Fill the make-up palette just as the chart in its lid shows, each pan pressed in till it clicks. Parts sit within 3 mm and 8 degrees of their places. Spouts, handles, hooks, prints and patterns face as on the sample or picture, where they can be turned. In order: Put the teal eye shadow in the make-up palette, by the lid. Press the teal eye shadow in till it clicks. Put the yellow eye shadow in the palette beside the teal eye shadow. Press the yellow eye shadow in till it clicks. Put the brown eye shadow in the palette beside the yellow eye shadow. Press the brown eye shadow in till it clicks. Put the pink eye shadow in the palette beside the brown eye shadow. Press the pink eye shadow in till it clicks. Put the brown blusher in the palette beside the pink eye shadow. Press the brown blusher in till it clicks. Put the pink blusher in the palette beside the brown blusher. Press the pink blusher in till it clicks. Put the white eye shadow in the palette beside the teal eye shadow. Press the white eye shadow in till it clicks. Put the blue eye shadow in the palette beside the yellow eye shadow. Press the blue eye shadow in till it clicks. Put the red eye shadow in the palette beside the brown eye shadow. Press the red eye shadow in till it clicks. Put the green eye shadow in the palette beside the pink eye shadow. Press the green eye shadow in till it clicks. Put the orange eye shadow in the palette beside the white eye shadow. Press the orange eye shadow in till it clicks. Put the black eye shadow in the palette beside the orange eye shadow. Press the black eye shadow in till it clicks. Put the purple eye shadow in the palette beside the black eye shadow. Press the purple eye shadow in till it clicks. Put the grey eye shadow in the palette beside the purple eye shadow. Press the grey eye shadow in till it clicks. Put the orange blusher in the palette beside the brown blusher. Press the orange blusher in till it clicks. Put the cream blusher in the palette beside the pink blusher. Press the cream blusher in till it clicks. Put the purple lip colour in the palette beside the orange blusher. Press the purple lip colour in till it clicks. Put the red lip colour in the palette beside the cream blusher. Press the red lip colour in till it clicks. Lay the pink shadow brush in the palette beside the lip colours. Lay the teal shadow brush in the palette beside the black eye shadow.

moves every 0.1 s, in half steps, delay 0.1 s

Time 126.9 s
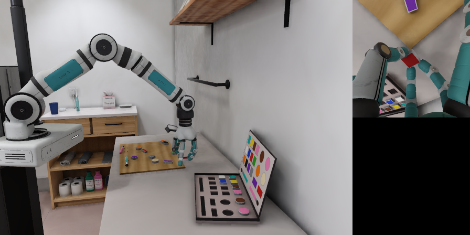C512 R510608530500600500600500507026t500478647i603467637m512517647r487517647l393465635e430487503

R560498408498506499500
R558498407498506499500
R558496407
R558498407501506498500
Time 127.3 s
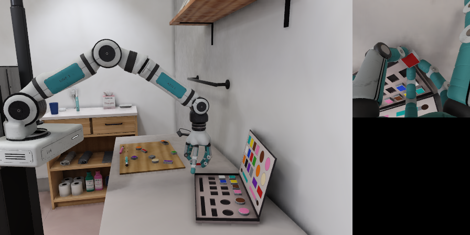C512 R523608509499600500600501502026t500478647i603467637m512517647r487517647l393465635e436494494

R558500408501506498500t500504498m500497499r500497499l499500499
R556504412498506499500
R550508422498506499500
R540512435500506500500
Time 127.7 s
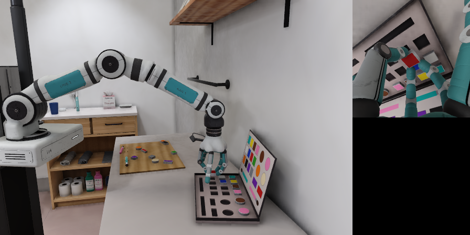C512 R536608489500600500600500498026t500478647i603467637m513517647r487517647l394465635e443504484

R530512450
R519514465499504497500
R511510481
R503506490
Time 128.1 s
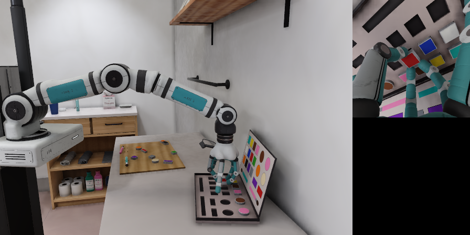C512 R543611478500600500600500495026t500478647i603467637m513517647r487517647l395466636e447515479

R500502496
hold
hold
hold
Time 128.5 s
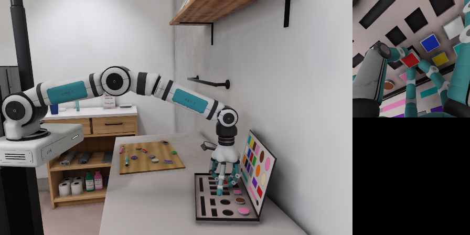C512 R544613477500600500600500494026t500478647i603467637m513517647r487517647l395466636e447516479

R496504498
R496508498
R498510499
R498508499
R496506498
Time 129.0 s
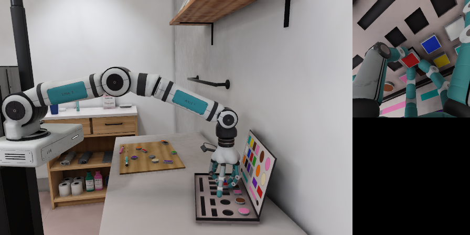C512 R544614477500600500600500494026t500478647i603467637m513517647r487517647l395466636e447517479

R496504498
hold
hold
hold
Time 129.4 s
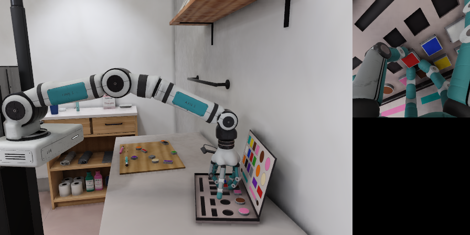C512 R544616477500600500600500494026t500478647i603467637m513517647r487517647l395466636e447518479

R496500500t500502499m500499500r500499500l498500499
Rt500499500m500499500r500499500l499500500
Rm500501500r500501500
Rt500499500m501501500r499501500
Rt500499500
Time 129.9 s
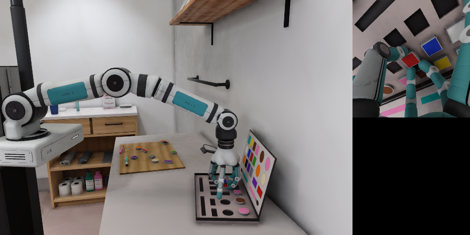C512 R544616477500600500600500494028t500477647i603467637m513517647r487517647l395466636e447518479

Rt500498500m502501500r498502500
Rt500496500m503503500r497503500
Rt500496500r497503500
Rt500496500m503503500r497503500
Rt500501500i510497492m499500500r501500500l491497492
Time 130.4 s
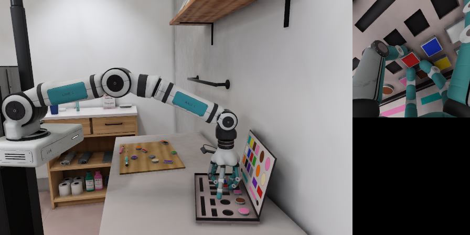C512 R544616477500600500600500494033t500475646i603467637m514519646r485519646l396466637e447518479

R498486499t500506500m496496500r504496500
R498474499t500510500m494493500r507493500
R496474498t500511500m493491500r507491500
R496484498t500509500l498499498
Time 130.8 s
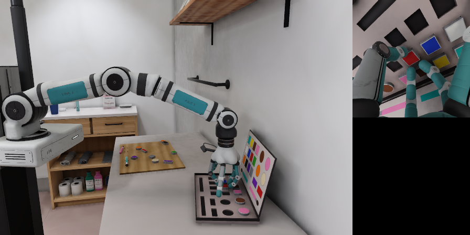C512 R544614477500600500600500494029t500477646i611464630m513518647r486518647l390464632e447516479

Rt500502499i498500502m498498499r502498499l500499500
Rt500501500i500499500m499499500r501499500l499499499
Rt500502500m498497500r502497500l499500499
R496500498t500501500i499500500m499499500r501499500l500500499
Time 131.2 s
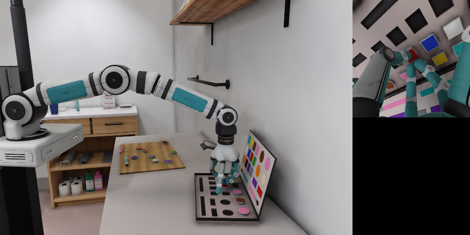C512 R543612477500600500600500494012t500486646i612463630m508511646r492511646l388463630e447515479

R496504498t500502499i498501502m499498499r501498499l502501502
R498506499t500502500i501500500m499498500r501498500l499500499
R498508499t500502499i500501500m498498499r502498499l498499498
R498510499i497501502l499500499
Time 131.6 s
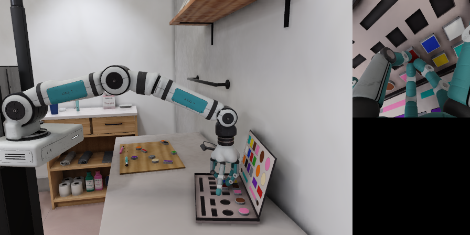C512 R543613477500600500600500494008t500488646i612463630m507509646r493509646l390464632e447516479

R496520498t500501501i500500499m499500500r501500500l497499497
R496534498t500501500i502499498m498499499r502499499l498499498
R495546497i503499497l499500499
R495556497i501500499l501500500
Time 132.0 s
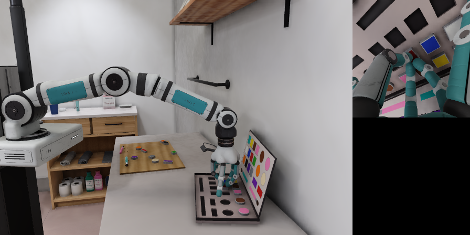C512 R544614477501600500600499494004t500490645i608465634m507508646r493508646l390464632e447517479

R494556499l501501501
Ri501500499
hold
hold
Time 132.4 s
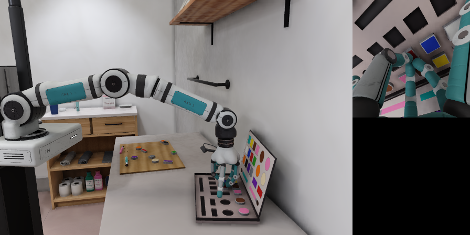C512 R544614477502600500600498494003t500491644i605466636m507507645r493507645l394466635e448519479

R492542498l499499499
R492526498
R492504498
R490480501t500499501
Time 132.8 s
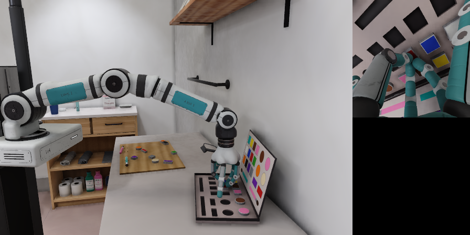C512 R544614477502600500600498494003t500491644i605466636m507507645r493507645l394466635e448518479

R487462511501496503500t500495501m501504501r499504501l497499497
R482454524500492500500t500488501m506510501r494510501l496499497
R470472545500490500500t500484501m508514501r492514501l493498494
R463488567500488500500t500487501i509497491m508512501r492512501
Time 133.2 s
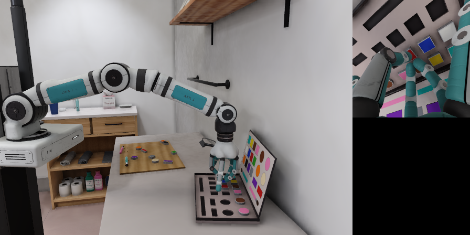C512 R542609480500600500600500497011t500486646i605466636m508510646r492510646l393465635e446512480

R455496585500488500500l496499496
R449498595500488500500
R446498598500486500500i507498494r499501500
R446498598502486501500i504499496l497499497
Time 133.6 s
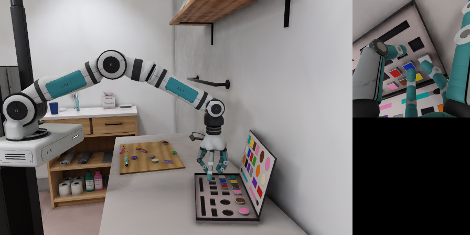C512 R533607498500600500600500506037t500473647i609465633m516522647r484522647l389464631e441501489

R448496599502488501500i504499496
R448498599500488500500i503499497
R448498599500486500500i502499498
R448498599502486501500
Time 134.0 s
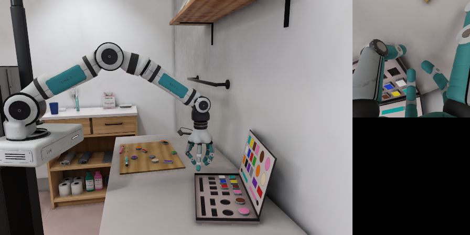C512 R523607520500600500599500516038t500473647i610465632m516522647r484522647l389464631e436495499

R446498598502488501500i503499497
R448498599501488498500
R448498599500486500500
R446498598502486501500
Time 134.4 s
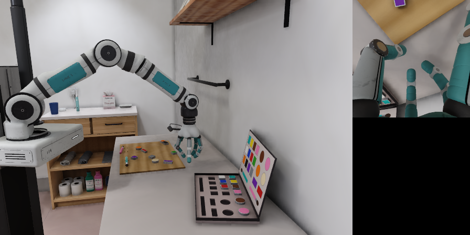C512 R512607542500600500597500526038t500473647i611464631m516522647r484522647l388464630e431492509

R447498596502488501500
R451498592502488501500
R457498581500486500500
R462500568500486500500
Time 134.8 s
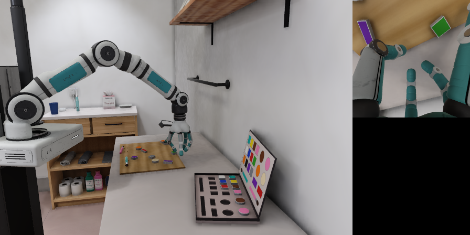C512 R501607564500600500594500535038t500473647i612464630m516522647r484522647l388464630e426492519

R470500550502490501500
R479500534502492501500
R489500519501494498500
R495500509
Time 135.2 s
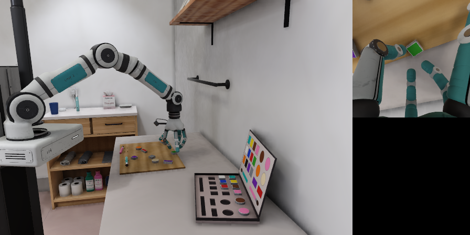C512 R495608576500600500590500543038t500473647i612464630m516522647r484522647l388464630e423493524

hold
hold
hold
R496514498
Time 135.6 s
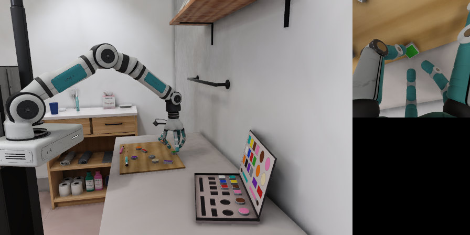C512 R495608577500600500590500544038t500473647i612464630m516522647r484522647l388464630e423494525

R496530498
R498532499
R500522500502498501500t500502500i501499499m499498500r501498500l499500499
R498512499t500505500m497495500r503496500
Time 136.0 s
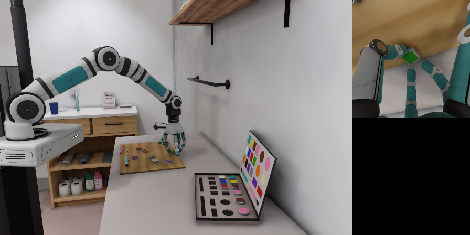C512 R495614577500600500590500544038t500473647i612464630m516522647r484522647l388464630e424496526

R497506496500500500500
R497502496t500505500i501500499m496495500r503496500l498499498
Rt500505500m497496500r503496500
Rt500502499i500501500m498498499r501498499l499499499
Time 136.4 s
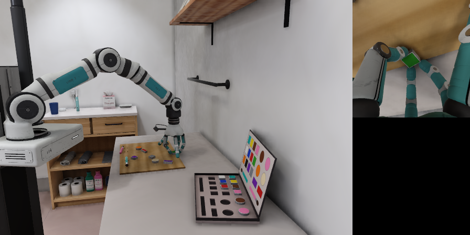C512 R495616577500600500590500544028t500478647i612463630m513518647r487518647l389464631e425498526

R498498499i498501501m499498498r501498498l501500501
R498496499i498501502l503501502
R498488499i499500501r501499499l503501503
R497476496
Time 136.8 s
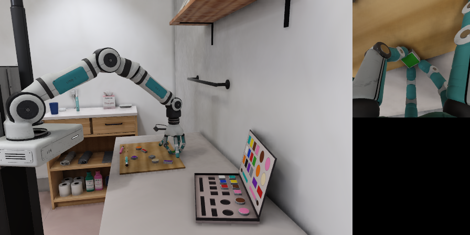C512 R495615577500600500590500544027t500478647i608465634m513517646r487517646l391464632e425498526

R501466489500502500500t500503499r500499500l504501503
R507462479500506500500i499500500l502501501
R519470458500508500500
R527482435500510500500
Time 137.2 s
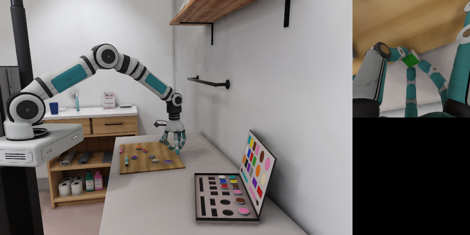C512 R496609574500600500591500542027t500478647i607465634m513517646r487518647l396466637e424494524

R536492415500512500500i497501502r501498499
R542494404500514500500
R543498398500512500500
R544498396500512500500
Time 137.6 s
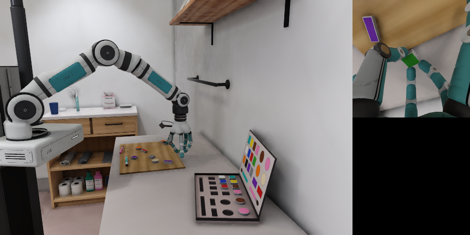C512 R504607555499600500594500533027t500478647i605466636m513517646r487518646l397467638e427491516

R545498397498512499500
R545498397498512499500
R545498397500512500500
R544496396500512500500
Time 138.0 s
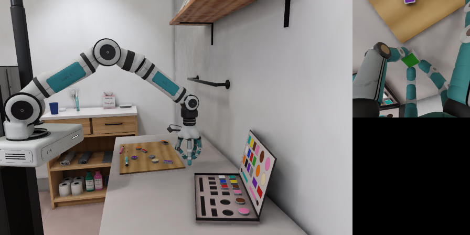C512 R514608533499600500597501525027t500478647i604466636m513517646r487518646l397467638e431491506

R544498396498512499500
R544498396498512499500
R543498398501512498500
R545498397501514498500
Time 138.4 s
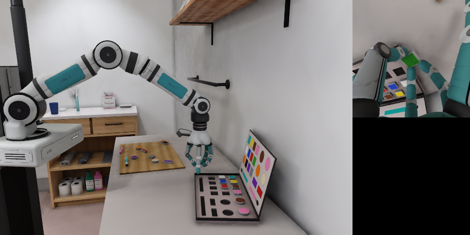C512 R524607510499600500599500516027t500478647i604466636m513517646r487518646l397467638e436494495

R545498397498512499500
R544498399498512499500
R542500400500512500500
R540504403500512500500
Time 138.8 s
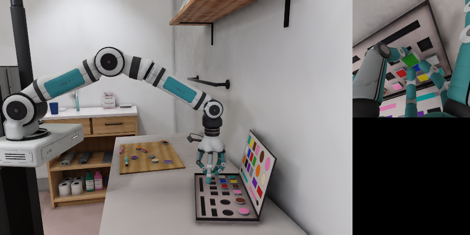C512 R533608491500600500600500508027t500478647i604466636m513517646r487518646l397467638e441500485

R536508415498512499500
R531512428498512499500
R523514446500510500500t500503498i499500501m500498499
R515514460501508498500
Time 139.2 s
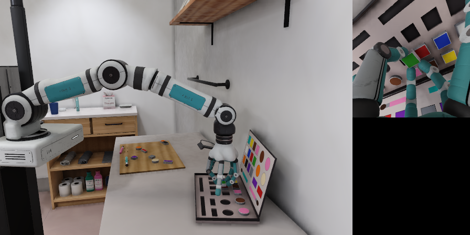C512 R541610471499600500600501498027t500478647i604466636m513517646r487518646l397467638e445511477

R507510479499506497500
R501506489
hold
hold
